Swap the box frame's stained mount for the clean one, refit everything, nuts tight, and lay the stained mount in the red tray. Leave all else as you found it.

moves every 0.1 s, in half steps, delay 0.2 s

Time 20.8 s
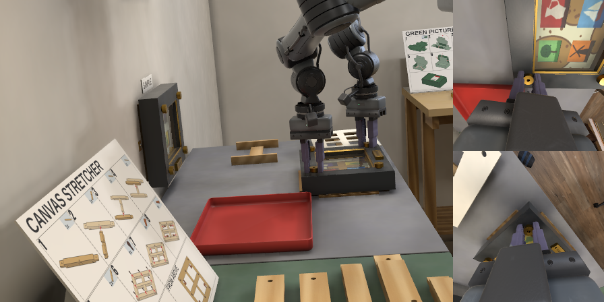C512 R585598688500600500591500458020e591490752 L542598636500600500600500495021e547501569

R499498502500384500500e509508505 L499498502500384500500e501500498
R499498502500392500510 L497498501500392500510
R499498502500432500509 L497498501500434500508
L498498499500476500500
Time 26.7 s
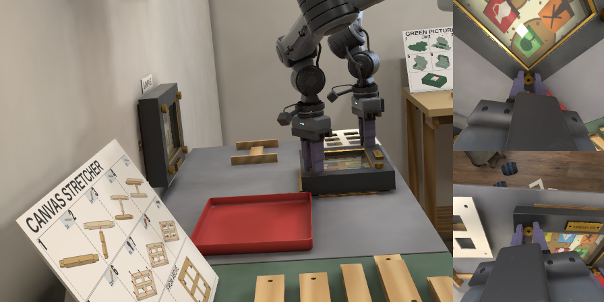C512 R585598688500600500535500407020e595495754 L542598636500600500568500427021e546501569

R500500500500386500500 L497500501500384500500e500498500
R500500500500384500500 L497500501500384500500e501502498
R500500500501384498500 L497500501500386500500e500498500
R500500500501384498500 L500500500500386500500e497494501
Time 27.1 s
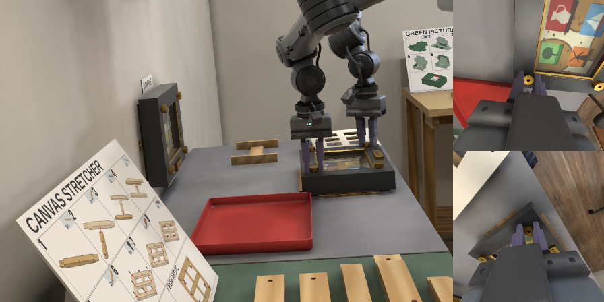C512 R585598688500600500595500468020e593492753 L542598636500600500600500506021e547501569

R500500500500384500500 L498500499500384500500e500500500
R500500500498394499510 L500500500500392500510
R500500500500434500509 L497500501500434500508
R500500500500476500500 L498500499500476500500
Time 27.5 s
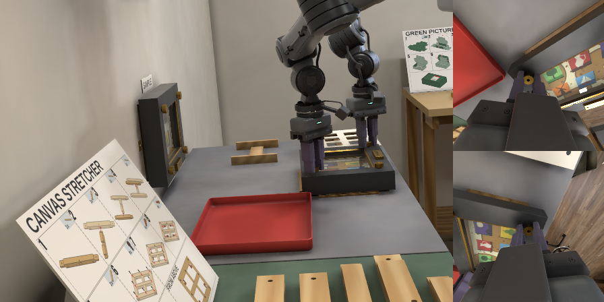C512 R585598688500600500587500550020e591490752 L542598636500600500561500579021e547502568

hold
hold
L501500503
hold
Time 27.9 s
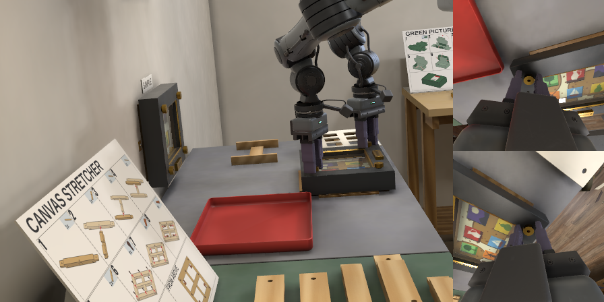C512 R585598688500600500581500559029e591490752 L542598636500600500552500585029e547503568

hold
hold
R500500500500548500500 L502500501500550500500e494482505
R500500500500598500500 L502500501500598500500
R500500500500614500500 L500500500500614500500
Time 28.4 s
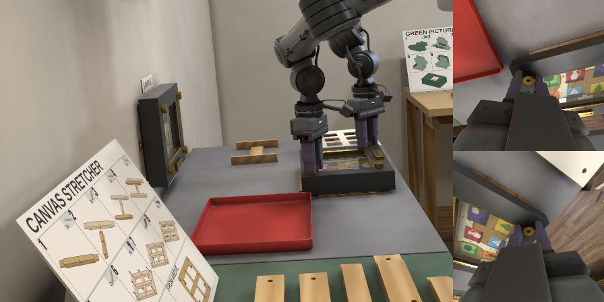C512 R585598688500600500584500555029e591490752 L542598636500600500557500582029e547502569

R500500500500614500500e506508502 L500500500500614500500e490464512
R500500500500616500500 L500500500500616500500
R500498500500616500500 L500500500500616500500
R502500501501616498500 L500500500500614500500e494460519
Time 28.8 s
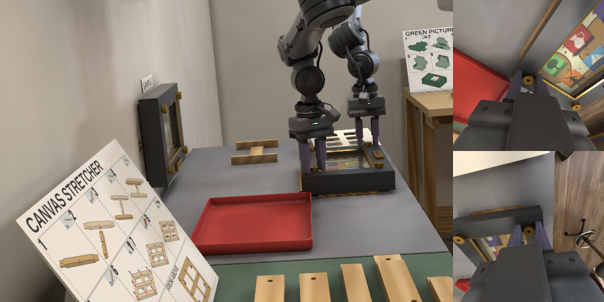C512 R585598688500600500596500473029e593493753 L542598636500600500599500511029e545494571

R500500500500614500500 L501500498500614500500
R498500499500614500500 L500498500500616500500
R500500500500616500500e506506502 L500500500500616500500
R500500500502616501500 L500500500500616500500
